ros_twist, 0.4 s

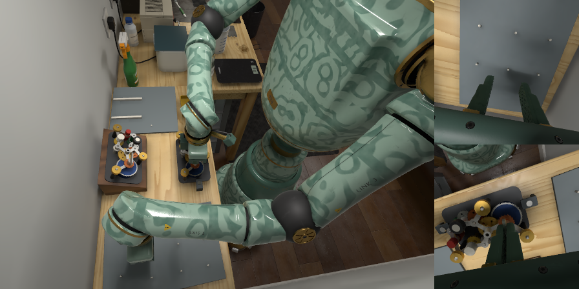R 358 52 95, 1 1 -100, 16 99 1, 3. L 516 260 98, 0 0 -100, 8 100 0, 40. Base. Camera 449 394 731, -22 -50 -84, -97 23 12

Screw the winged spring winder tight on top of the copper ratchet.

right_twist: {linear: {x: -0.001, y: 0.000, z: -0.001}, angular: {x: 0.00, y: -0.02, z: 1.11}}
right_gripper: {position: 0.046}
left_twist: {linear: {x: 0.000, y: 0.000, z: 0.000}, angular: {x: 0.00, y: 0.00, z: 0.00}}
left_gripper: {position: 0.040}
cmd_vel: {linear: {x: 0.000, y: 0.000}, angular: {z: 0.000}}
